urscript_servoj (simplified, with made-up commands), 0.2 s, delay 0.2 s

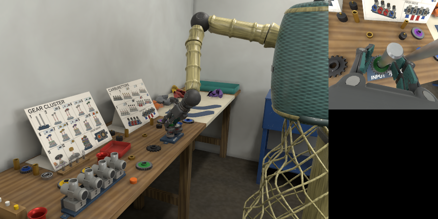R joints 104 9 38 113 52 74 -29, 699 -70 112, 58 -37 -72, -54 -84 0, 56. Torso joints 831. Base. Camera 392 1340 601, 23 -93 -28, -97 -24 2
servoj([1.8132, 0.1641, 0.6601, 1.9653, 0.9054, 1.2970, -0.5057])
rq_move(126)
set_torso([0.831])
set_base([0.000, 0.000, 0.0000])

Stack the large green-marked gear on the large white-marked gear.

servoj([1.8644, 0.1435, 0.7151, 2.0589, 0.9617, 1.3623, -0.4769])
set_base([0.000, 0.000, 0.0003])
